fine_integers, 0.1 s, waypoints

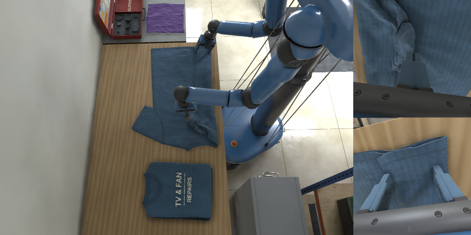R 329 -289 27, 25 0 -97, -97 0 -25, 70. L 431 174 113, -14 0 -99, 99 0 -14, 2. Base. Camera 449 789 1499, 3 -39 -92, -100 1 -3
32878,-28898,2681,-20930,20848,-2588,7005,43108,17408,11336,-21477,-21524,1510,179,0,0,0

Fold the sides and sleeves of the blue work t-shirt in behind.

32899,-28909,2560,-20914,20833,-2606,7025,40255,17379,15906,-22038,-22087,323,0,-61,1,-1
